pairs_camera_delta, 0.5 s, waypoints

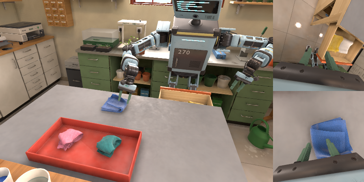R -87 64 1126, -27 94 21, -95 -30 13, 51. L 725 -14 1233, -38 82 42, -92 -36 -15, 46. Base. Camera 1476, 2 -86 -50

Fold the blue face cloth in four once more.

R: position x=-4 y=+23 z=+4 rotation rx=-0.3 ry=+0.2 rz=+0.1 | L: position x=+0 y=+0 z=+0 rotation rx=+0.3 ry=-0.2 rz=+0.0 | base forward=+0 left=+0 turn_left=+0.0
